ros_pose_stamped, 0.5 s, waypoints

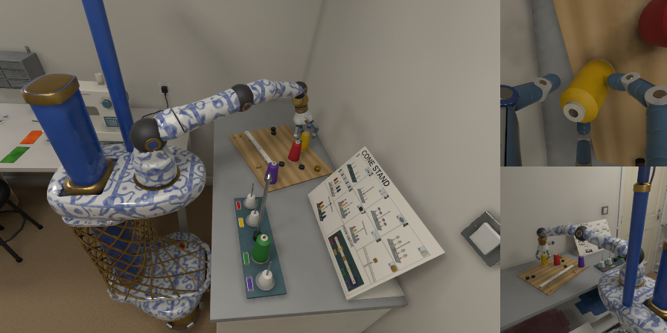R 714 317 937, 35 -3 -94, -85 42 -33, 61, tips 0 -38 146, 33 19 147, -33 19 146. Base. Camera 274 -671 1603, 13 74 -66, 99 -10 9
pose: {position: {x: 0.7141, y: 0.3168, z: 0.9372}, orientation: {x: -0.528, y: 0.831, z: -0.107, w: 0.139}}
gripper: {position: 0.0605}
thumb: {thumb_x: 0.0000, thumb_y: -0.0381, thumb_z: 0.1463}
index: {index_x: 0.0334, index_y: 0.0192, index_z: 0.1469}
middle: {middle_x: -0.0330, middle_y: 0.0192, middle_z: 0.1463}
base: {forward: 0.0000, left: 0.0000, turn_left: 0.000}

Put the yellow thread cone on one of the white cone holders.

pose: {position: {x: 0.7134, y: 0.3165, z: 0.9382}, orientation: {x: -0.528, y: 0.831, z: -0.107, w: 0.140}}
gripper: {position: 0.0363}
thumb: {thumb_x: 0.0000, thumb_y: -0.0259, thumb_z: 0.1463}
index: {index_x: 0.0215, index_y: 0.0126, index_z: 0.1467}
middle: {middle_x: -0.0223, middle_y: 0.0127, middle_z: 0.1463}
